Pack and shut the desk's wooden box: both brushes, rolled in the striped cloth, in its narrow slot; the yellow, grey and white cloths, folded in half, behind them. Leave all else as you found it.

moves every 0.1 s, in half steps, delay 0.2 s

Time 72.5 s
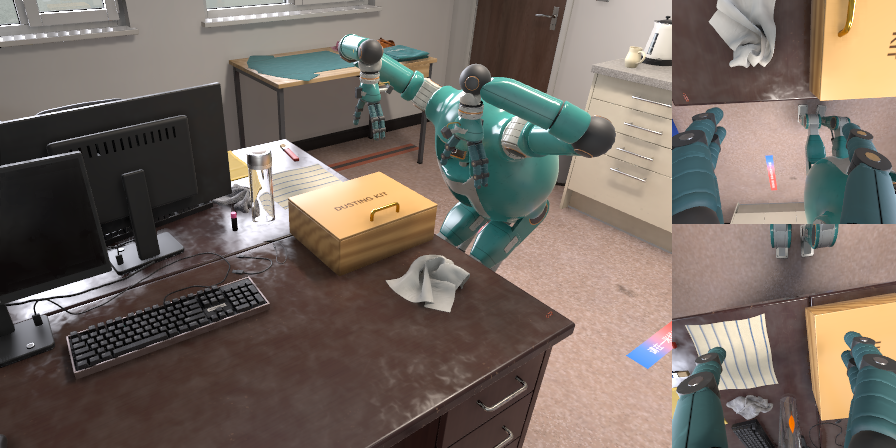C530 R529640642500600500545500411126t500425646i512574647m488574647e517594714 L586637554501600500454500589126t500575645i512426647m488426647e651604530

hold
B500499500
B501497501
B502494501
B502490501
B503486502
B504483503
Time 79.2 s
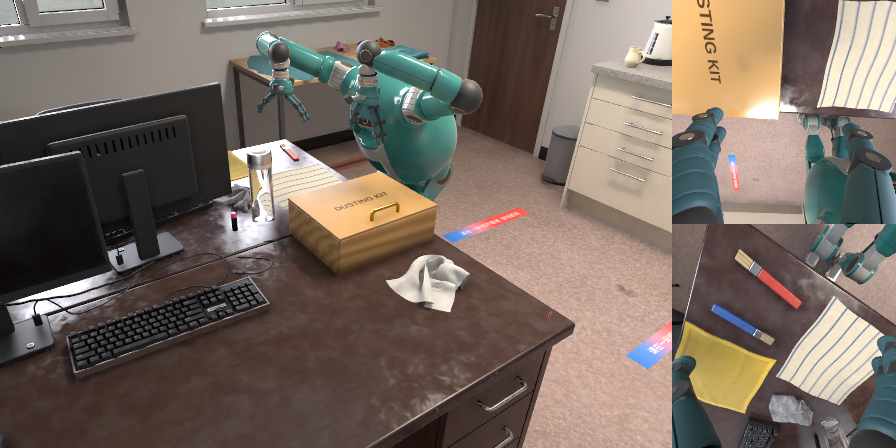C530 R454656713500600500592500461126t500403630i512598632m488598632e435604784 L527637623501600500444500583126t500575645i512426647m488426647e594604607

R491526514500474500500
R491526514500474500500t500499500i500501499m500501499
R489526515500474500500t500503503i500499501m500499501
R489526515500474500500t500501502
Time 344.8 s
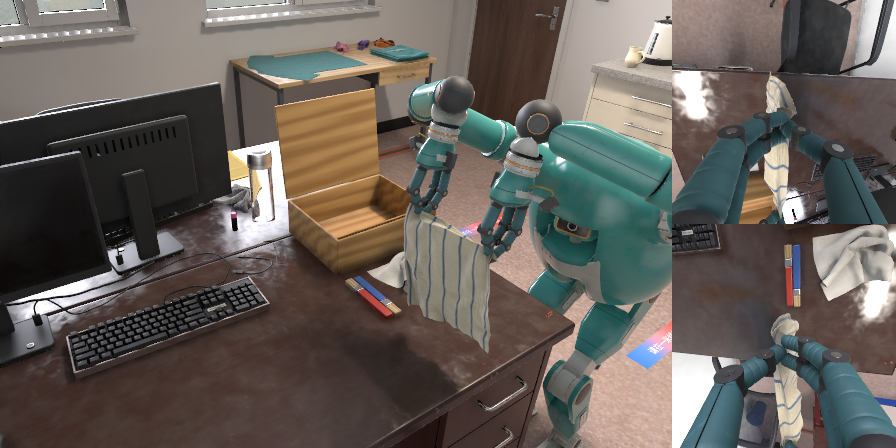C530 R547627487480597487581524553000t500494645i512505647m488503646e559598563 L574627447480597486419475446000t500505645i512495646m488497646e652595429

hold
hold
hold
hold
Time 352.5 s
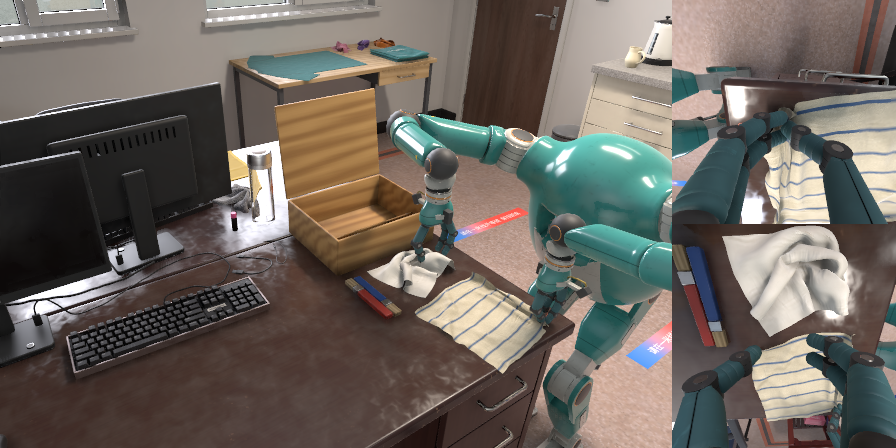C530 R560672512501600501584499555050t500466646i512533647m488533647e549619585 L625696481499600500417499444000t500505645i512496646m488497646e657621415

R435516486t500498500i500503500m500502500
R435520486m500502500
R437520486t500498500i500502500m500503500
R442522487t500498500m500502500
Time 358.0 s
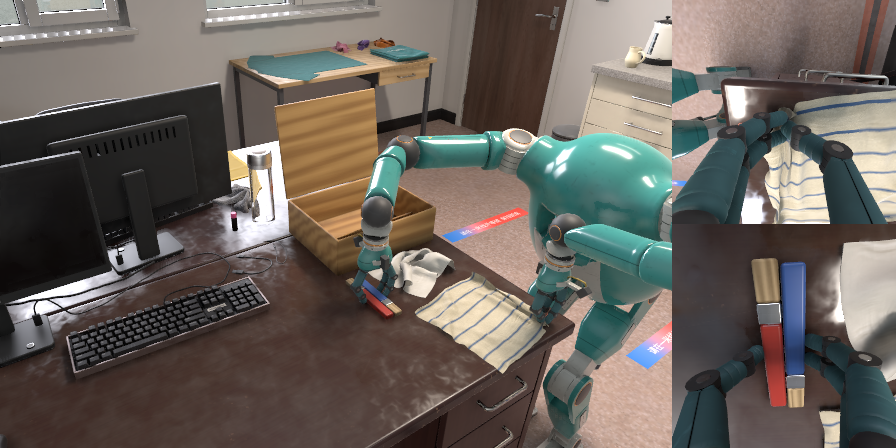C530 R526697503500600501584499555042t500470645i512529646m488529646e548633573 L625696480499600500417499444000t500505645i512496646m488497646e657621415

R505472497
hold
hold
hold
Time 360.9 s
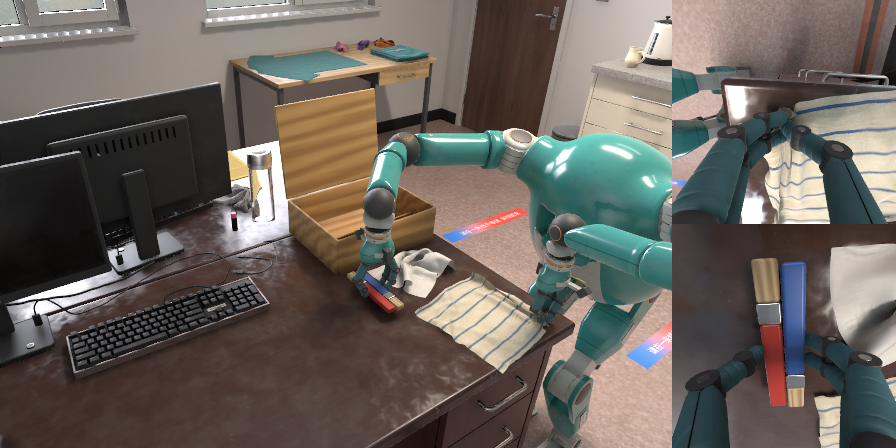C530 R527692503500600501584499555042t500470645i512529646m488529646e548631573 L625696480499600500417499444000t500505645i512496646m488497646e657621415

R520486481
R529482475
R538478471
R544476469
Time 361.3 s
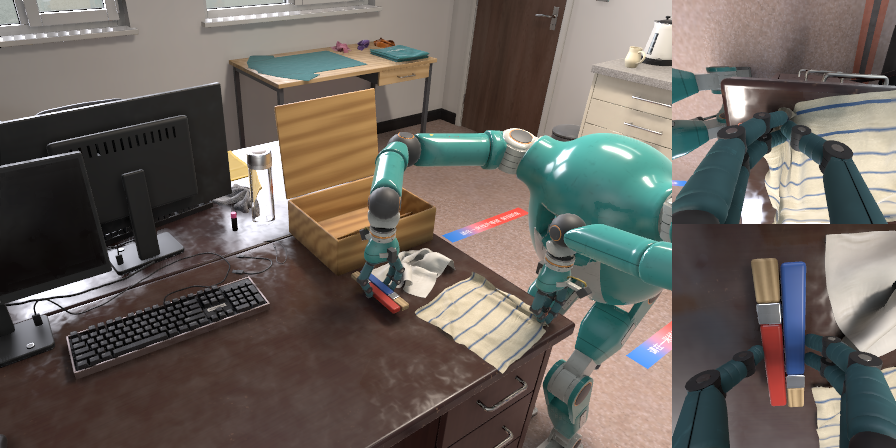C530 R530690500500600501584499555042t500470645i512529646m488529646e549630572 L625696481499600500417499444000t500505645i512496646m488497646e657621415

R549478470
R549482472
R548484475
R548488477e506488482
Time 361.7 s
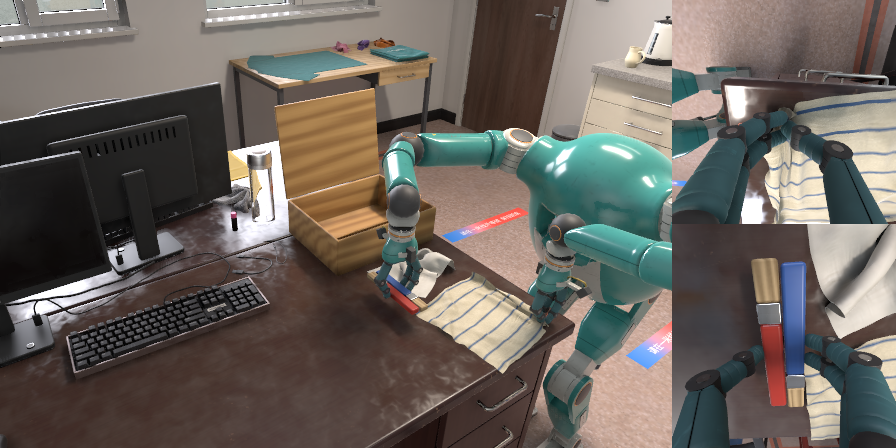C530 R540685493500600500584499555042t500470645i512529646m488529646e550629567 L625696480499600500417499444000t500505645i512496646m488497646e657621415

R548492479498500500500e505488487
R549496481
R552500484
R554500484
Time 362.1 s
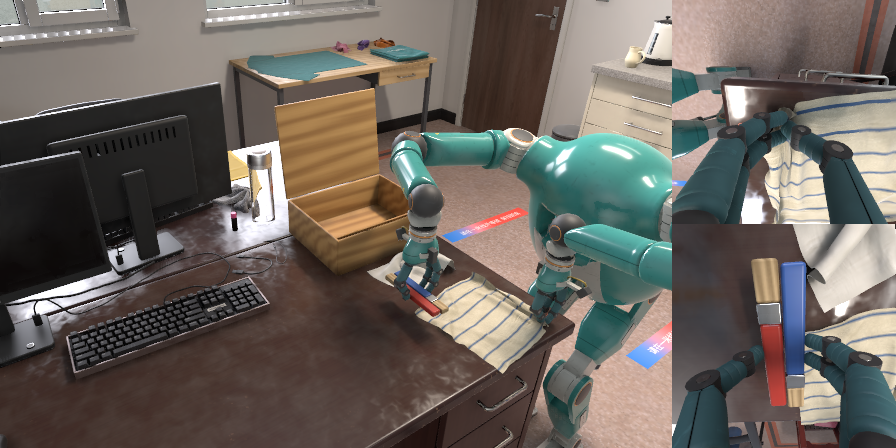C530 R551683488500600500584500555042t500470645i512529646m488529646e551626563 L625697481499600500417499444000t500505645i512496646m488497646e657621415

R556502485
R559504489
R559506491
R562506492
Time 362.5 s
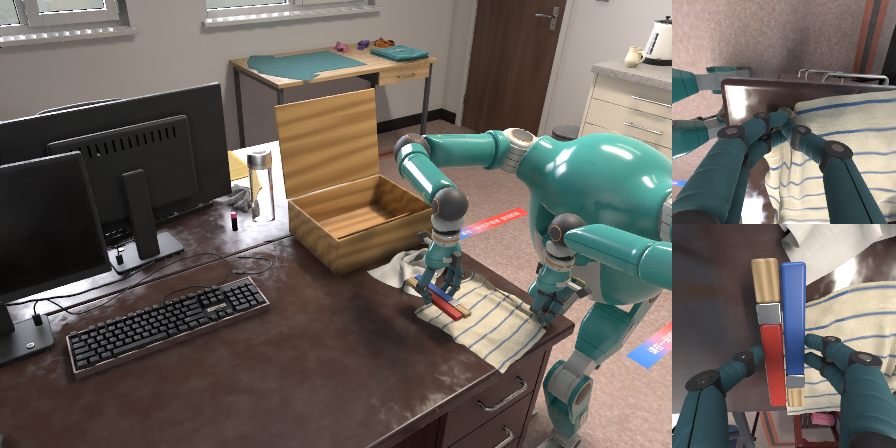C530 R563683485500600500584500555042t500470645i512529646m488529646e552627559 L625696480499600500417499444000t500505645i512496646m488497646e657621415

R559506497e508498480
R557508499e507494484
R554510504
R552512511
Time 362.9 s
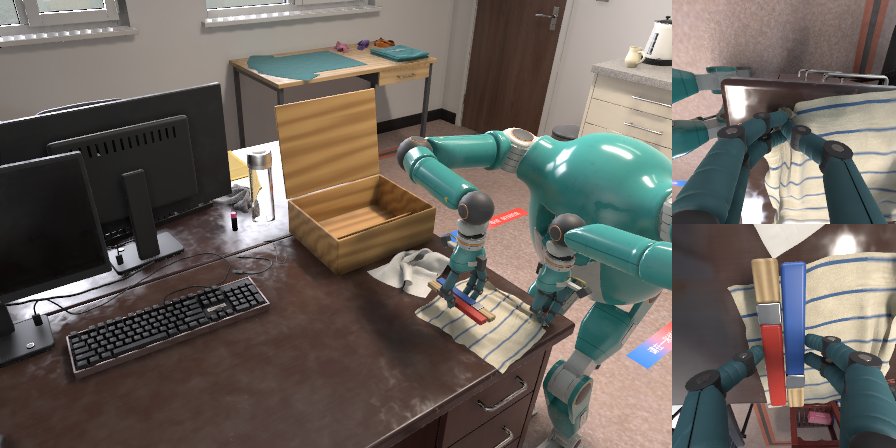C530 R576684484500600500584500555042t500470645i512529646m488529646e554627555 L625696480499600500417499444000t500505645i512496646m488497646e657620415

R546518514
R542524515
R538526516
R532526513
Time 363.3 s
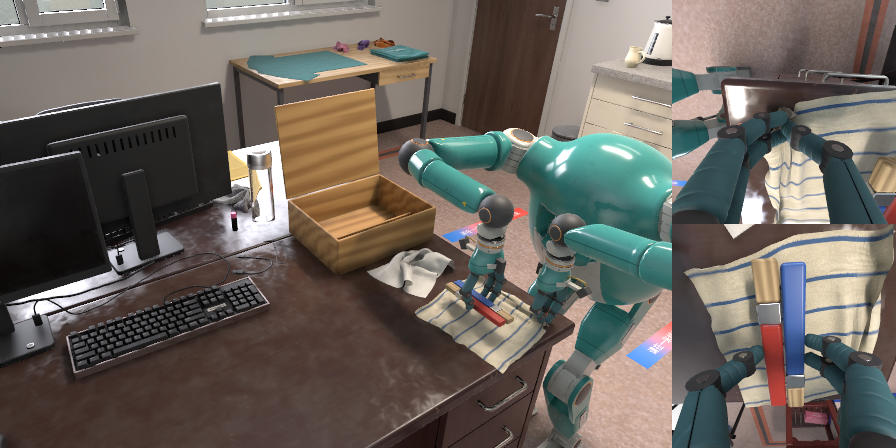C530 R587688486500600500584500555042t500470645i512529646m488529646e554627553 L625696481499600500417499444000t500505645i512496646m488497646e657621415

R523522511m500489497
R516516509
hold
hold
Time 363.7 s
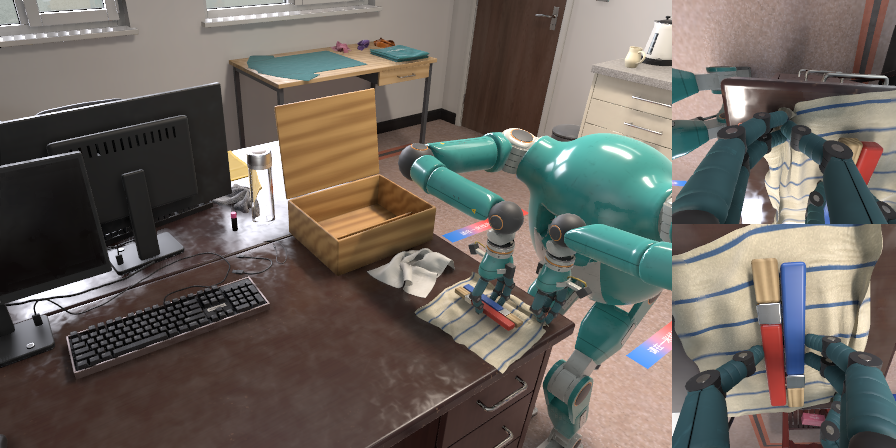C530 R594693489500600500584500555042t500470645i512529646m488529646e554630552 L625696480499600500417499444000t500505645i512496646m488497646e657621415

hold
R500500500
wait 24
R500504500
R500506500
R500506500
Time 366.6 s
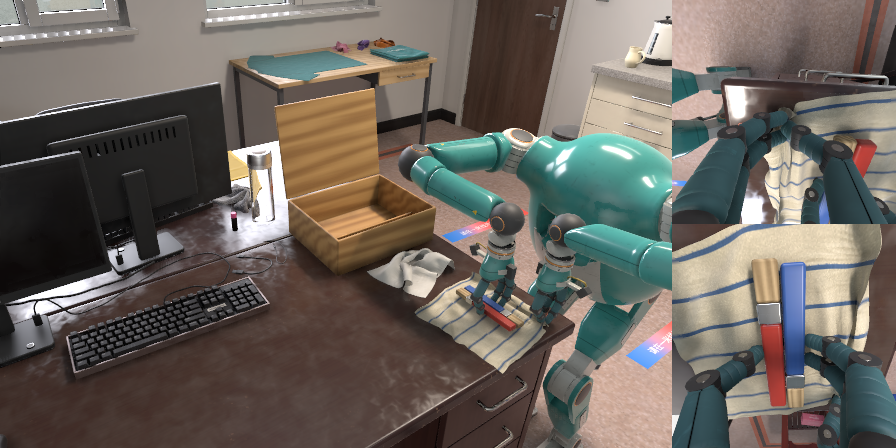C530 R594694489500600500584500555042t500470645i512529646m488529646e554631552 L625696480499600500417499444000t500505645i512496646m488497646e657621415

R500506500
R500506500
R500506500
R500506500
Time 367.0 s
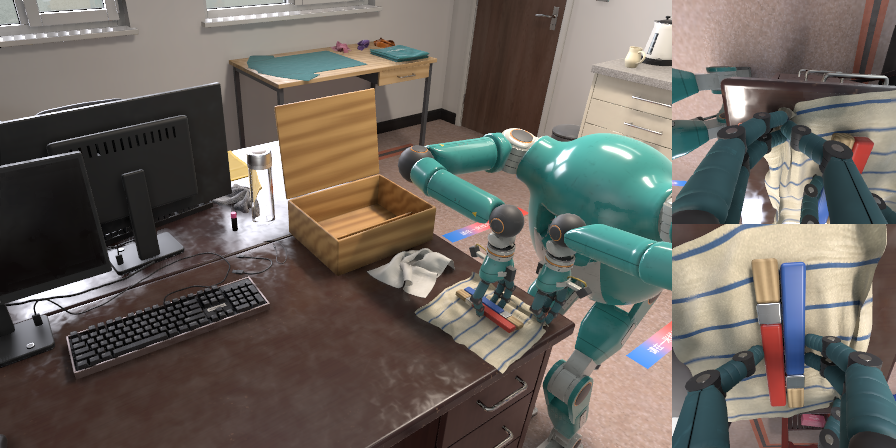C530 R594695489500600500584500555042t500470645i512529646m488529646e554632551 L625696480499600500417499444000t500505645i512496646m488497646e657621415

R500506500
R500506500
R500506500
hold
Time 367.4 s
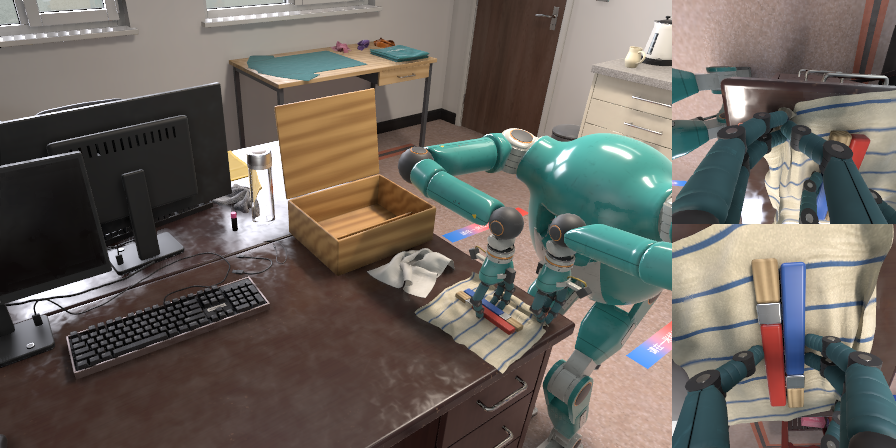C530 R594696489500600500584500555042t500470645i512529646m488529646e554633551 L625696480499600500417499444000t500505645i512496646m488497646e657621415

Rt500514496i500490498m500490498
R500500500
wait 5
Rt500512497i500491498m500491498
Rt500504499i500497499m500497499
Rt500496500i500504500m500504500
Rt500493500i500506500m500506500
Rt500493500i500506500m500506500
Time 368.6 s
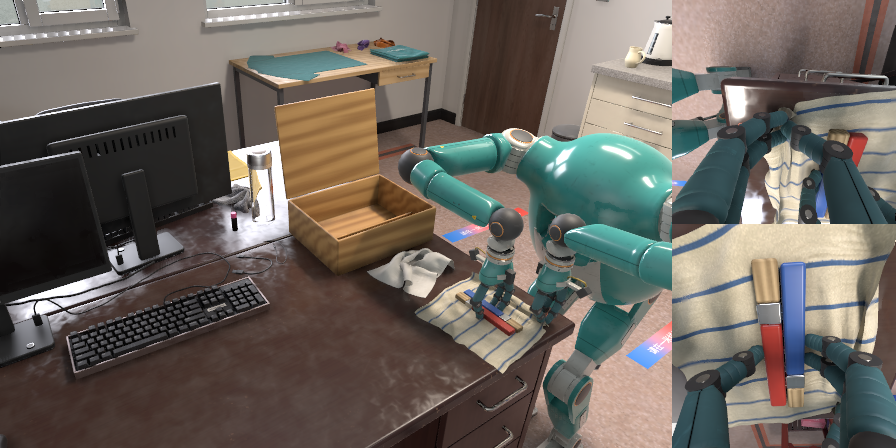C530 R594697489500600500584500555043t500470645i512530646m488530646e554633551 L625696480499600500417499444000t500505645i512496646m488497646e657621415

Rt500496500
Ri500502500m500502500
hold
hold
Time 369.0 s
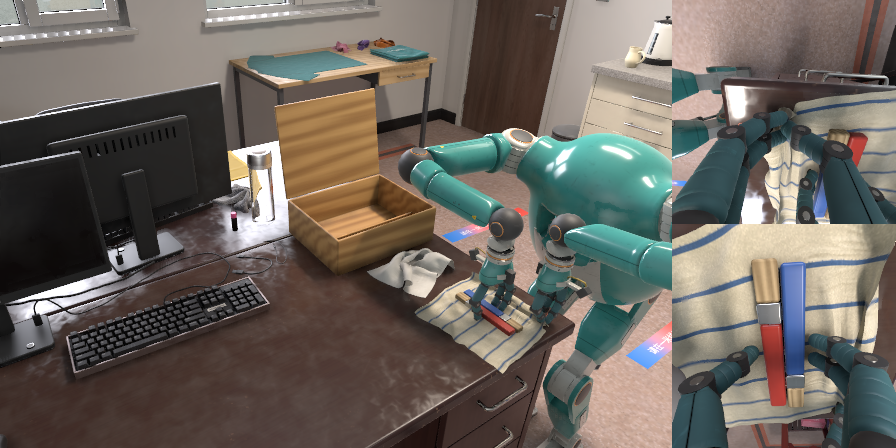C530 R594697489500600500584500555056t500463645i512536646m488536646e554633551 L625696480499600500417499444000t500505645i512496646m488497646e657621415

hold
R500492500
R500482500500498500500
R500470500
R500462502
R499462506t500504500i500497500m500497500
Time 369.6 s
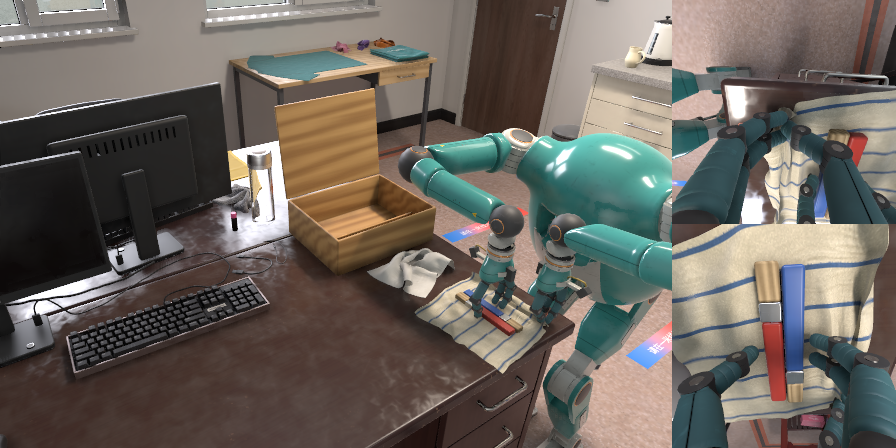C530 R594694489500600500583500556056t500463645i512536646m488536646e554632551 L625696480499600500417499444000t500505645i512496646m488497646e657621415

R499468513t500503500
R501474524i500498500m500498500
R503478538t500506499i500495500m500495500
R506480552t500505500
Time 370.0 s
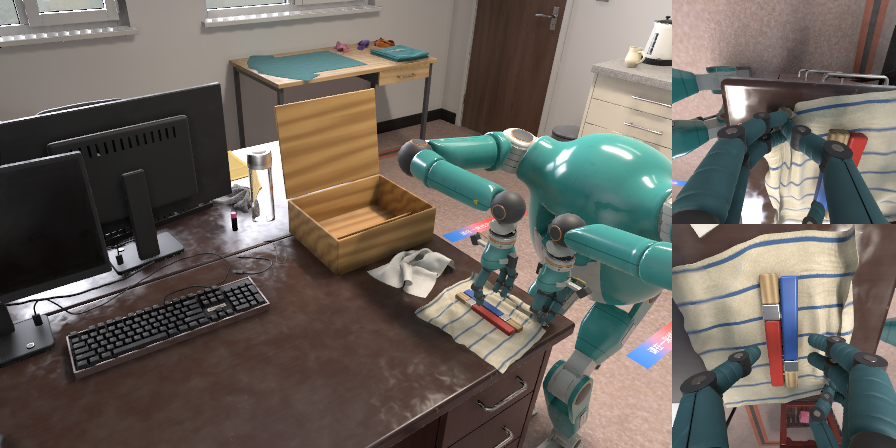C530 R594687491500600500583500556051t500466645i512534646m488534646e554628553 L625696480499600500417499444000t500505645i512496646m488497646e657621415

R507484560i500496500m500496500
R507490560t500504500i500496500m500496500
R509496555t500504500i500496500m500496500e489488543
R510504551t500504500i500496500m500496500
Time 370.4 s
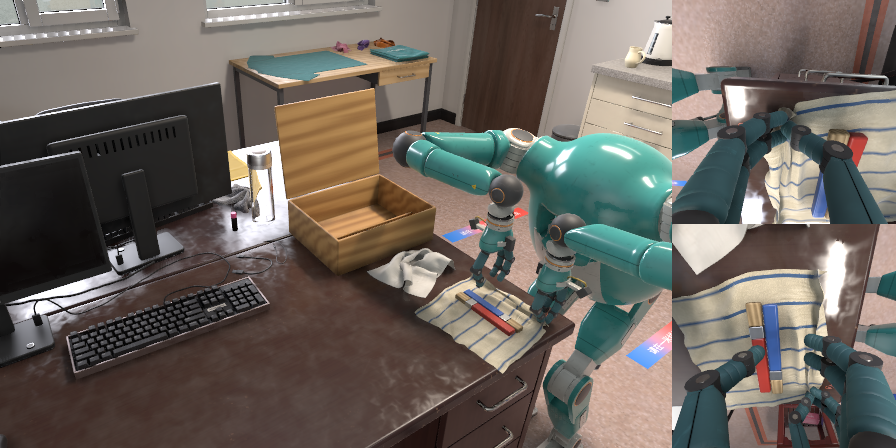C530 R596683503500600499583500556042t500470645i512530646m488530646e551625561 L625696481499600500417499444000t500505645i512496646m488497646e657621415

R509510547t500504500i500496500m500496500
R507516541t500504500i500496500m500496500
R506520536t500504500i500496500m500496500
R504518526i500496500m500496500
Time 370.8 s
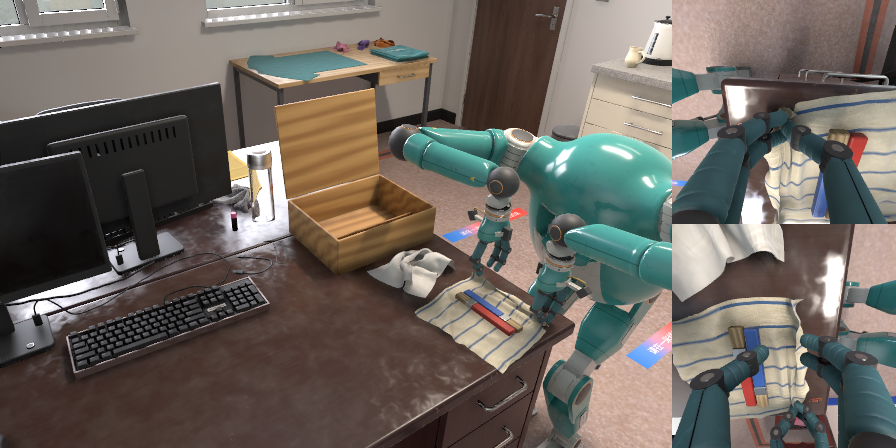C530 R597684514500600500583500556033t500475645i512525646m488525646e550624570 L625696480499600500417499444000t500505645i512496646m488497646e657621415

R504512516t500502500i500498500m500498500
R502506508i500498500m500498500
Rt500503499i500498499m500498499
R500500500t500500501i500499500m500499500
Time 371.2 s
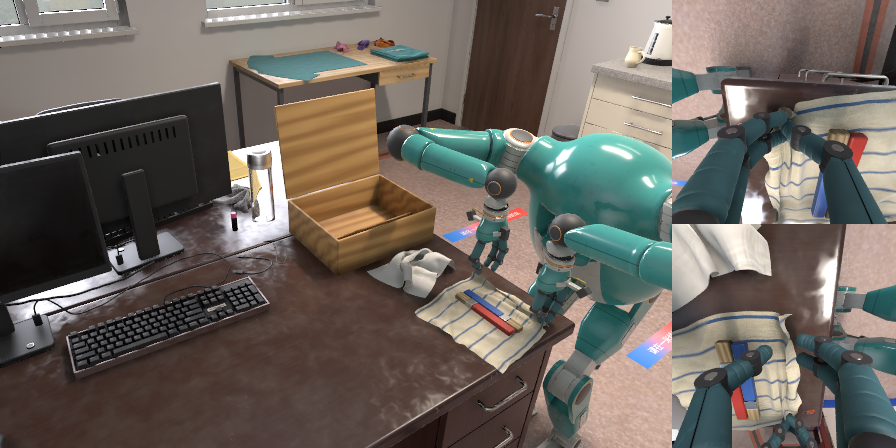C530 R598687519500600500583500556025t500479645i512521646m488521646e549626574 L625696481499600500417499444000t500505645i512496646m488497646e657621415

Rt500503500i500498500m500498500
Rt500508498i500494499m500494499
R500504500t500499501i500500501m500500501
R500508500t500496501i500502501m500502501
R502514500
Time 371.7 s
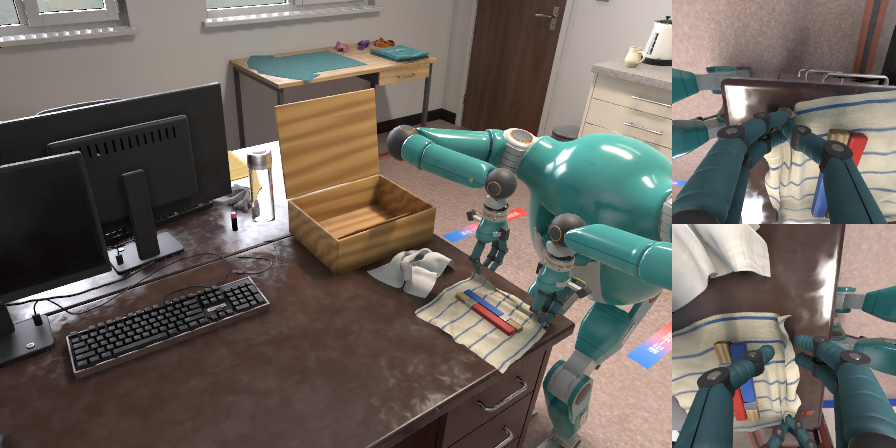C530 R598687519500600500583500556019t500483645i512518646m488518646e549626574 L625696480499600500417499444000t500505645i512496646m488497646e657621415

R502518502
R500520502
R500520500
R500520500
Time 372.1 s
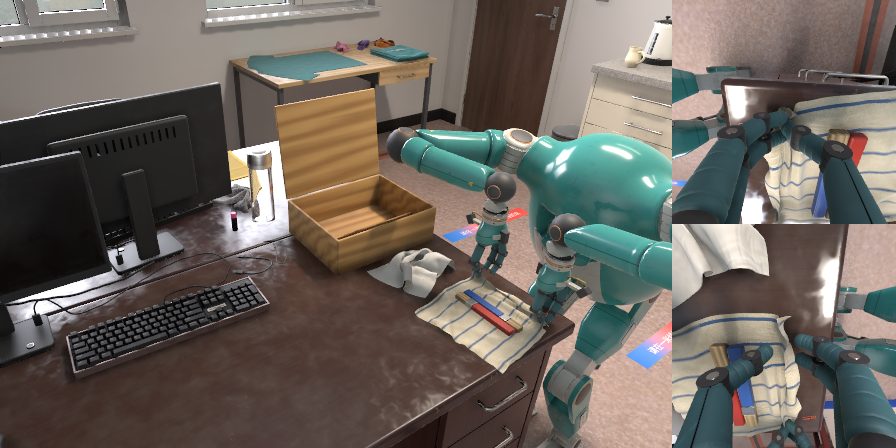C530 R599690519500600500583500556024t500479646i512520647m488520647e548628574 L625696480499600500417499444000t500505645i512496646m488497646e657621415

R500520500
R500516500
R500510500
R500506500
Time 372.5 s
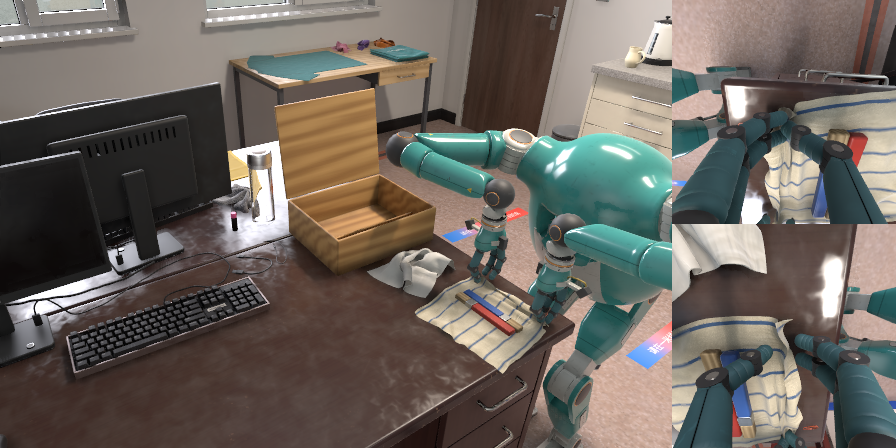C530 R599695519500600500583500556024t500479646i512520647m488520647e548631573 L625696480499600500417499444000t500505645i512496646m488497646e657621415

R500502500
hold
hold
hold
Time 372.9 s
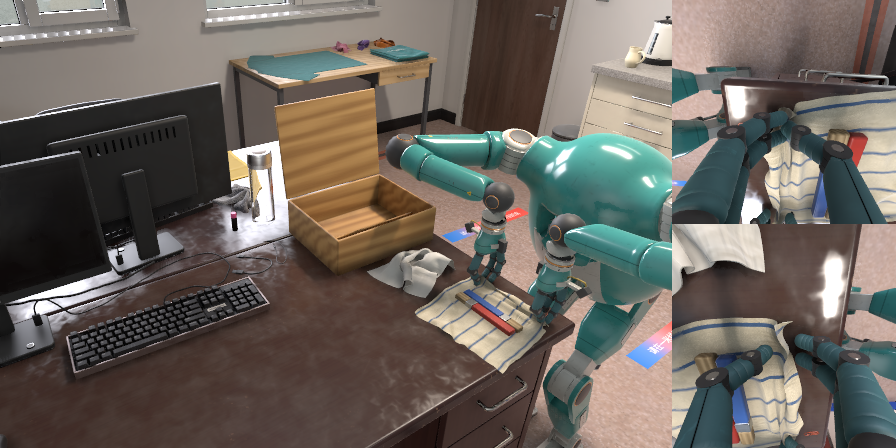C530 R599696519500600500583500556024t500479646i512520647m488520647e548632573 L625696480499600500417499444000t500505645i512496646m488497646e657621415

R500502500
R500504500
R500506500
R500506500
R500504500
R500506500
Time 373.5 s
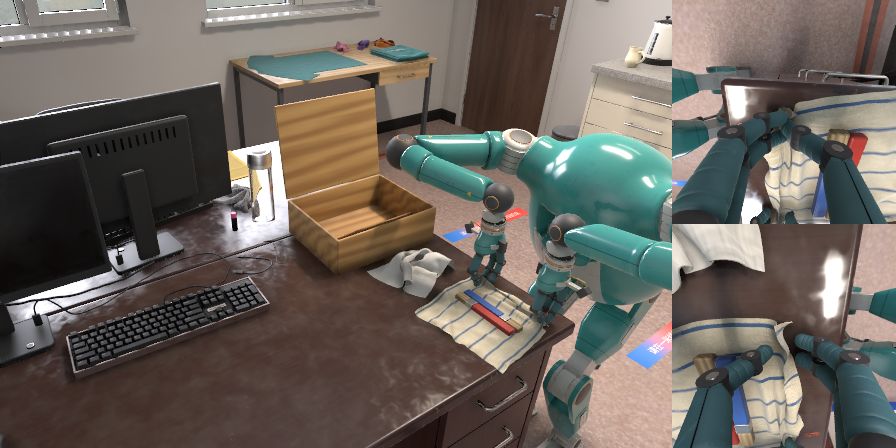C530 R599697519500600500583500556024t500479646i512520647m488520647e548633573 L625696480499600500417499444000t500505645i512496646m488497646e657621415

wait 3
Rt500505500i500495500m500495500
R500504500
Ri500495500m500495500
Rt500505500i500495500m500495500
Ri500495500m500495500
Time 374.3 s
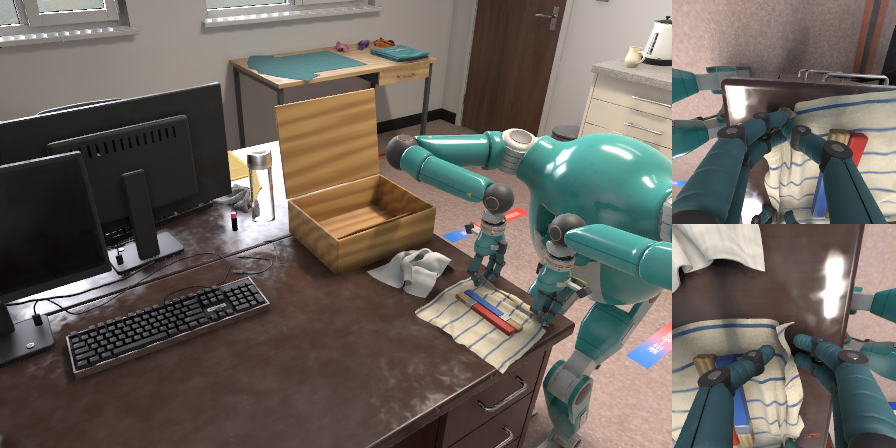C530 R599697519500600500583500556018t500482645i512517647m488517647e548633573 L625696481499600500417499444000t500505645i512496646m488497646e657621415

Rt500504500i500495500m500495500
Rt500504500i500495500m500495500
Rt500504500i500495500m500495500
Rt500504500i500495500m500495500
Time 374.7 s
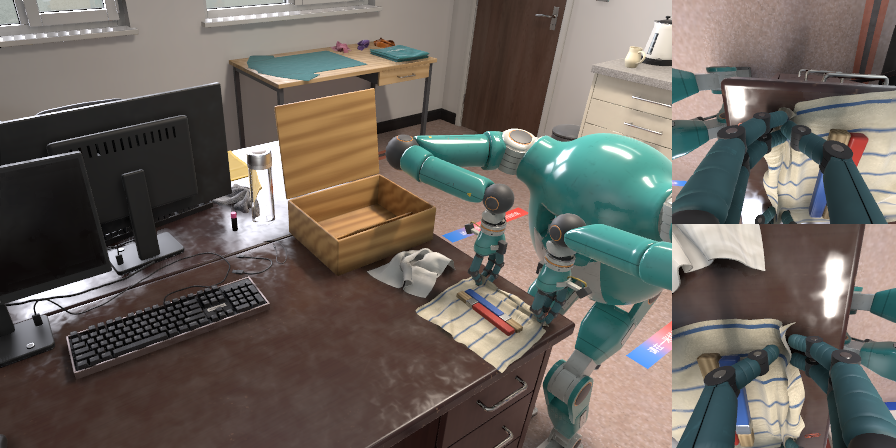C530 R599697519500600500583500556009t500487645i512512647m488512647e548633573 L625696481499600500417499444000t500505645i512496646m488497646e657621415

Rt500504500i500495500m500495500
Rt500504500i500495500m500495500
R500506502t500504501i500494500m500494500
Rt500505500i500494499m500494499
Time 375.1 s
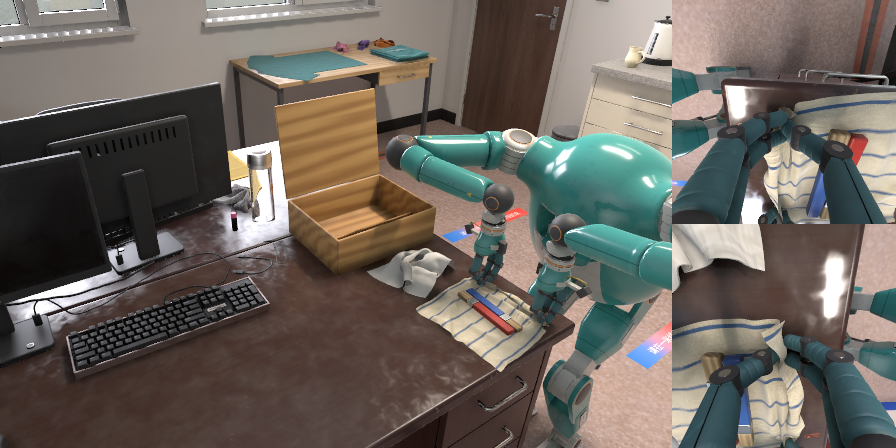C530 R599697519500600500583500556000t500491645i512507647m488507647e548633573 L625696481499600500417499444000t500505645i512496646m488497646e657621415

R498506500t500507497i500493497m500494497
R498506500t500519490i500484492m500485492
Rt500528483i500476487m500477487
R500504502t500530481i500475486m500475486
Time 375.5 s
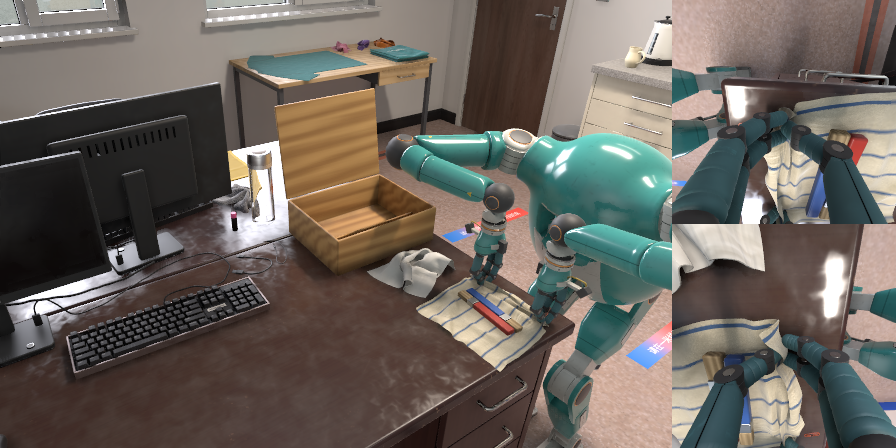C530 R599697519500600500583500556000t500492646i512506648m488505648e548633573 L625696481499600500417499444000t500505645i512496646m488497646e657621415

Rt500529481
hold
hold
R500498500 L498496500
R498494500 L496494499
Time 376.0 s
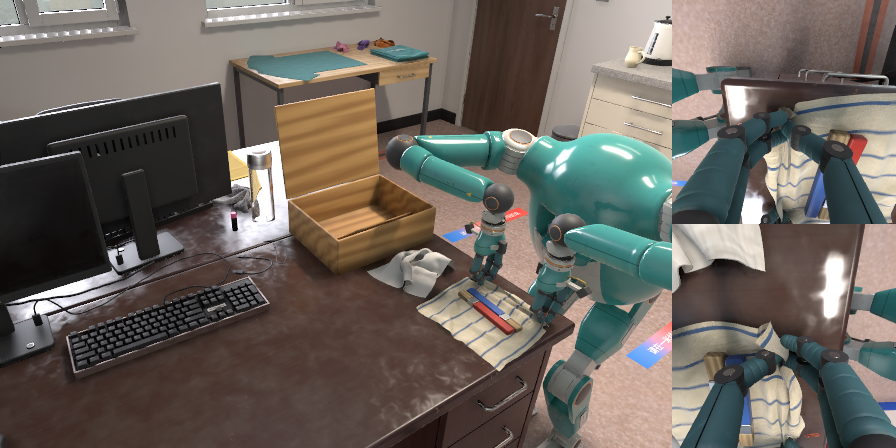C530 R599697519500600500583500556000t500494645i512504647m488503647e548633573 L625696481499600500417499444000t500505645i512496646m488497646e657621415

R497486497 L493490497
R495480495 L493486495
R492478494 L488482494
R488478492 L484480493
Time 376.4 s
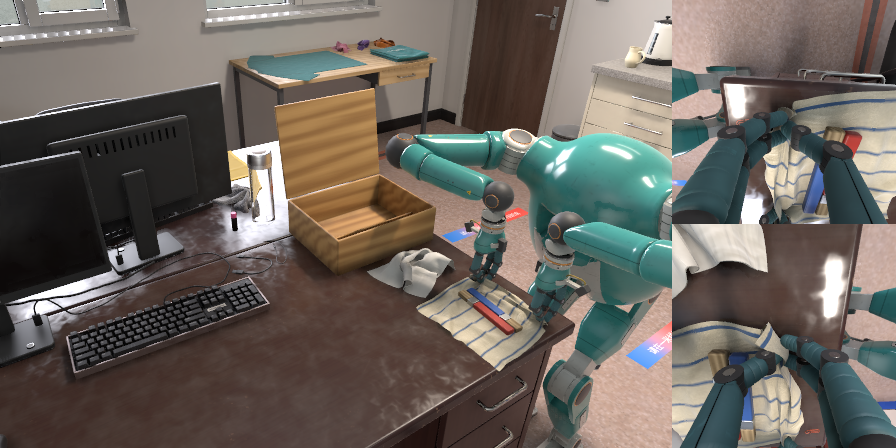C530 R598695519500600500583500556000t500494645i512504647m488503647e548632573 L624695480499600500417499444000t500505645i512496646m488497646e657620415

R483478489 L483482489
R480480486 L480482486
R478482484 L478482484
R476486483 L476486485
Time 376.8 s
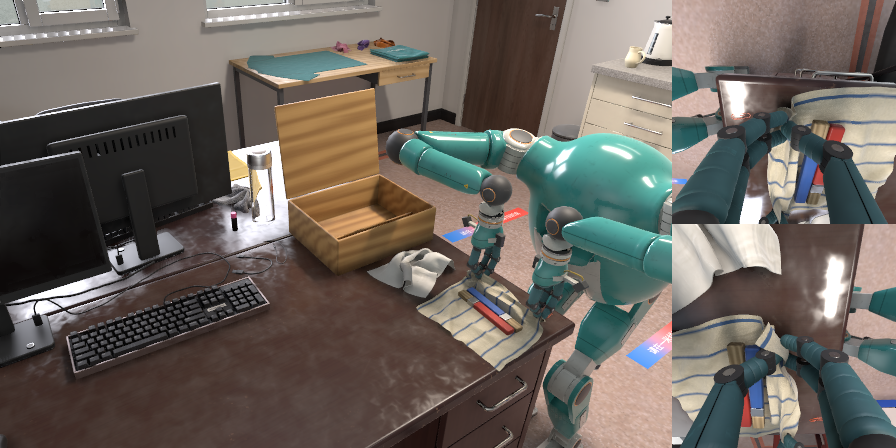C530 R595690517500600500583500556000t500494645i512504647m488503647e548629574 L621691478500600500417499444000t500505645i512496646m488497646e658618415

R476492483 L476492483
R476498485 L476498483
R474502483 L476500483
R474502483500502500500 L476502483
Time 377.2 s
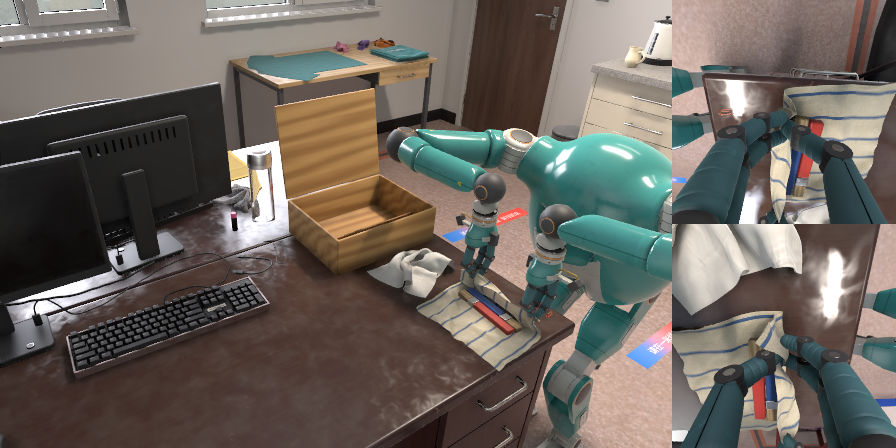C530 R590688513500600500583500556000t500494645i512504647m488503647e548628574 L615688475500600500417500444000t500505645i512496646m488497646e659617415

R476504483 L474504483
R476504483 L474504483
R476506483 L476506483e495500503
R476506483 L476508483e495498503
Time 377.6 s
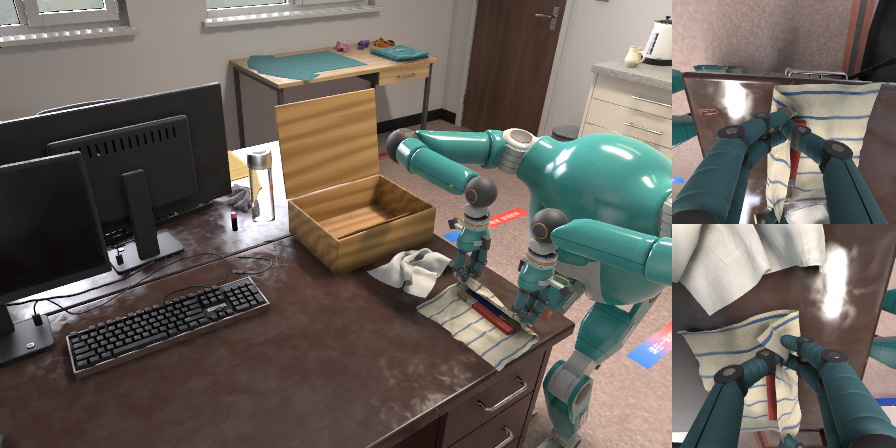C530 R584688510500600500583500555000t500494645i512504647m488503647e548629574 L610689471500600500417500444000t500505645i512496646m488497646e658618415

R476510485 L476508485
R476512485 L476510485
R476514485 L478514484
R478516486 L478516486
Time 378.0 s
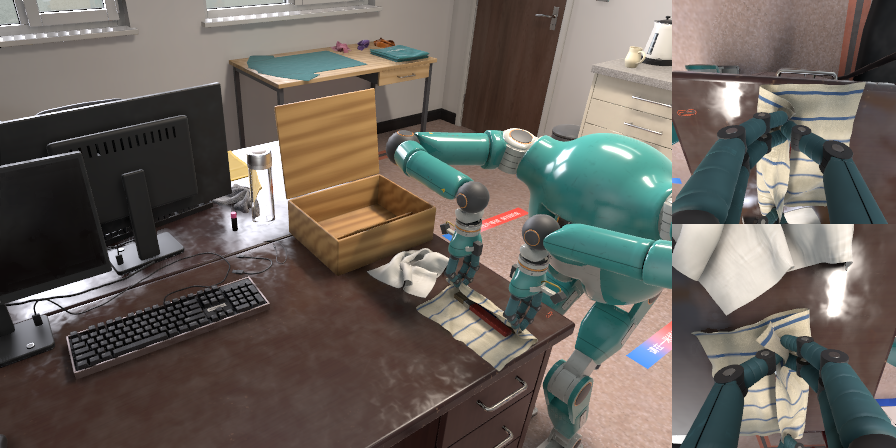C530 R579690506500600500583500555000t500494645i512504647m488503647e548630573 L604690467500600500417500445000t500505645i512496646m488497646e657619416

R483516489 L483516488
R486514491 L485514489
R490510492e501496496 L488510492
R493508495t500528482e501496496 L493508497
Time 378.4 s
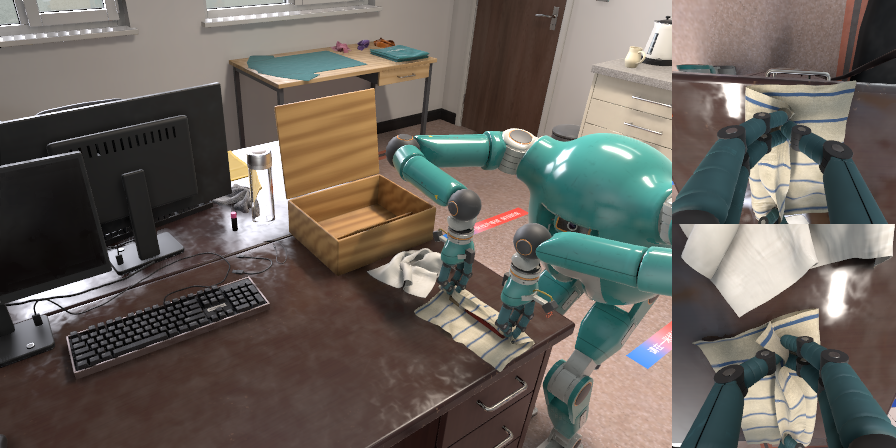C530 R574693503500600500583500555000t500494645i512504647m488503647e548632572 L600694464500600500417500444000t500505645i512496646m488497646e655621416

R495510497
L498506498
L498506498
hold
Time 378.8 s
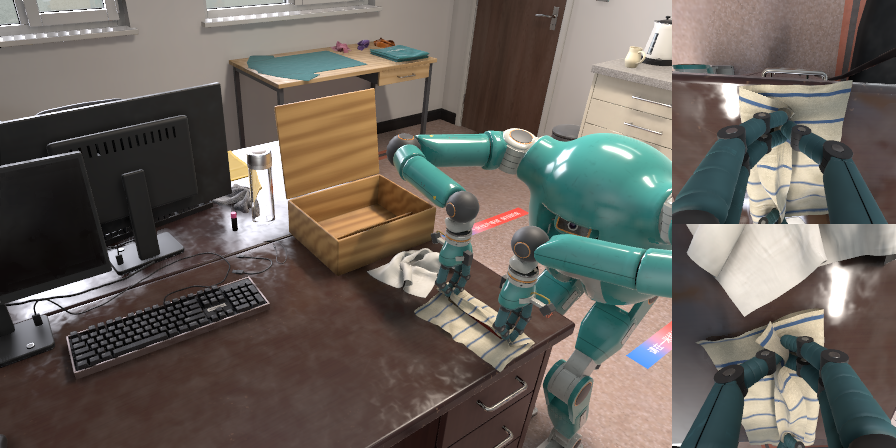C530 R573694502500600500583500555000t500494645i512504647m488503647e549632572 L599694464499600500417499444000t500505645i512496646m488497646e655622416

hold
R496508499m500477487 L498504498t500473482i500521488m500520488
R493506497t500521488i500482491m500483491 L495504497t500479488i500516492m500514492
R493506497t500505496i500497497m500498497 L493502497t500496497i500502498m500500498
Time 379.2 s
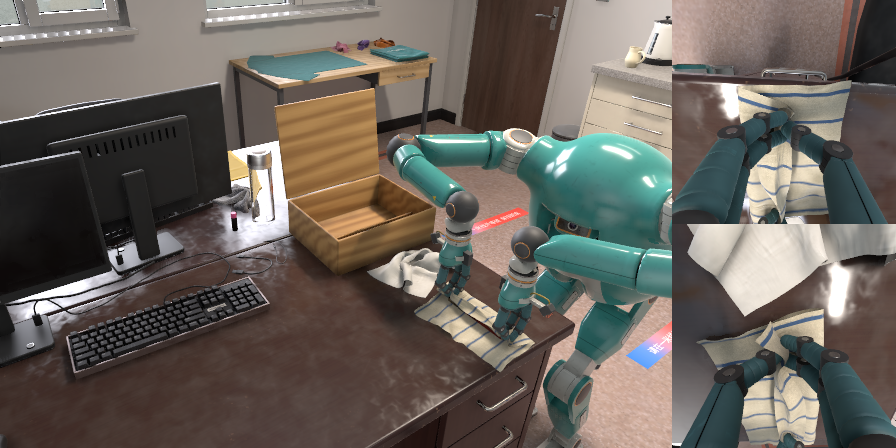C530 R573694502500600500583500555000t500494645i512504647m488503647e548632572 L599694464499600500417499444000t500505645i512496646m488497646e655622416

R493504497t500498500i500503499m500504500 L495502497t500504500i500496500m500495500
R495502497t500489500i500512499m500512500 L495500497t500512501i500489501m500487501
R495500497t500493501i500507500m500508501 L495500497t500508501i500493501m500492502
R495500497t500489500i500511500m500515500 L495498497t500511500i500490500m500485501
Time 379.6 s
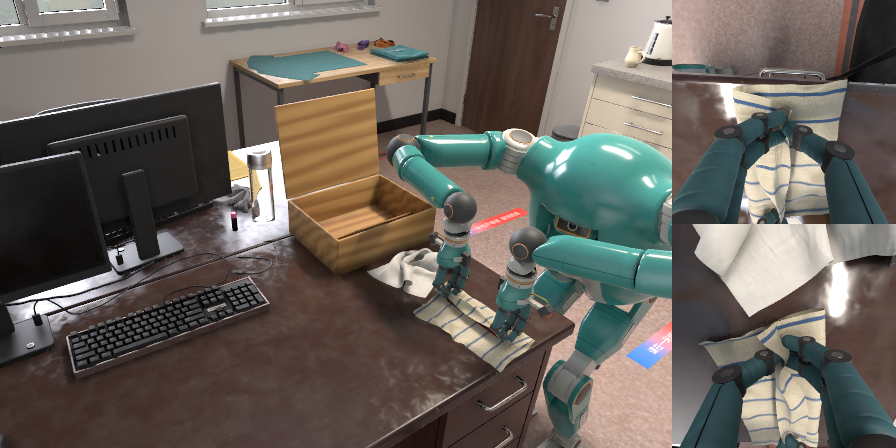C530 R572694501500600500583500555000t500493645i512506646m488506646e548632572 L598694463499600500417500445000t500507645i512493646m488494645e655622416

R495498497t500496500i500504500 L495498497t500504500i500496500m500489501
R495498497t500494500i500507500m500514500 L495498497t500506500i500494500m500485501
R495498497m500506500 L495498497m500489500
R498498498m500500501
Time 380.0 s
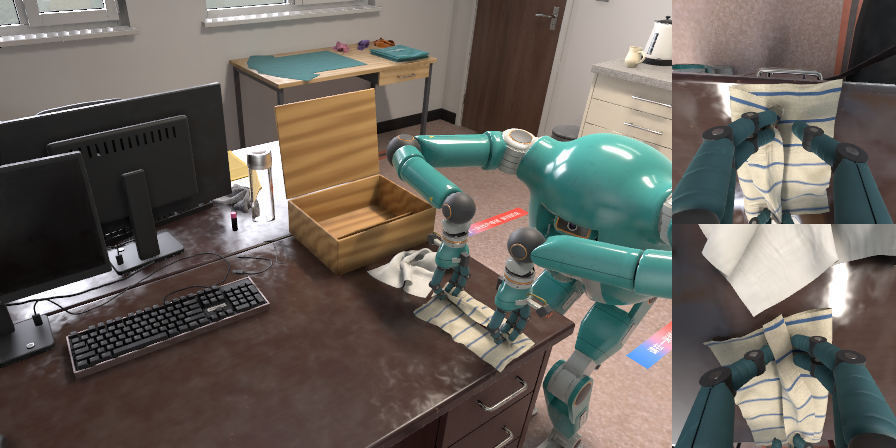C530 R571693501500600500583500555018t500482645i512516646m488519646e549632571 L596694462500600500417500444018t500518645i512484647m488481646e654622416

Ri500501500m500497500 Lm500501500
Rm500497500 Lm500506500
Rm500498500 Lm500507500
hold
